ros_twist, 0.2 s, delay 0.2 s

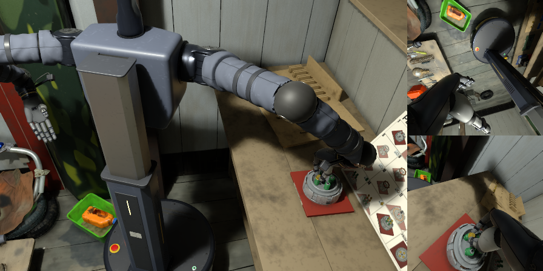R 31 -606 896, -1 0 -100, 81 58 -1, 1, tips 15 36 125, 16 58 125, 6 45 62, -10 42 56, -22 42 51. L 11 377 911, -63 -77 -9, -1 -11 99, 96, tips 15 12 123, 21 -106 124, 4 -106 125, -13 -107 122, -28 -104 102. Base. Camera -802 -437 1798, 70 19 -69, 25 -97 -1

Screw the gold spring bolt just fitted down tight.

right_twist: {linear: {x: 0.000, y: 0.000, z: 0.000}, angular: {x: 0.00, y: 0.01, z: -0.09}}
right_gripper: {position: 0.000}
right_thumb: {thumb_x: 0.000, thumb_y: 0.000, thumb_z: 0.000}
right_index: {index_x: 0.000, index_y: 0.000, index_z: 0.000}
right_middle: {middle_x: 0.000, middle_y: 0.000, middle_z: 0.000}
right_ring: {ring_x: 0.000, ring_y: 0.000, ring_z: 0.000}
right_little: {little_x: 0.000, little_y: 0.000, little_z: 0.000}
left_twist: {linear: {x: 0.000, y: 0.000, z: 0.000}, angular: {x: 0.00, y: 0.00, z: 0.00}}
left_gripper: {position: 0.096}
left_thumb: {thumb_x: 0.000, thumb_y: 0.000, thumb_z: 0.000}
left_index: {index_x: 0.000, index_y: 0.000, index_z: 0.000}
left_middle: {middle_x: 0.000, middle_y: 0.000, middle_z: 0.000}
left_ring: {ring_x: 0.000, ring_y: 0.000, ring_z: 0.000}
left_little: {little_x: 0.000, little_y: 0.000, little_z: 0.000}
cmd_vel: {linear: {x: 0.000, y: 0.000}, angular: {z: 0.00}}
